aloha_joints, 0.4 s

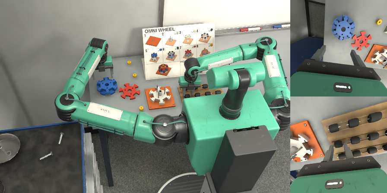R joints 93 17 -102 109 -91 79 -84, 470 17 47, 1 0 -100, -7 -100 0, 35. L joints 105 69 -100 97 95 -93 27, 569 468 158, 0 0 -100, 0 -100 0, 85. Torso joints 573. Base. Camera -615 450 1362, 64 -11 -76, -17 -99 1
[1.826, 1.208, -1.753, 1.686, 1.666, -1.615, 0.469, 0.77, 1.628, 0.295, -1.780, 1.905, -1.591, 1.374, -1.462, 0.31, 0.573, 0.000, 0.000, 0.000]

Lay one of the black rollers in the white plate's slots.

[1.826, 1.208, -1.753, 1.686, 1.666, -1.615, 0.469, 0.77, 1.611, 0.294, -1.793, 1.902, -1.613, 1.361, -1.461, 0.31, 0.573, 0.000, 0.000, 0.000]
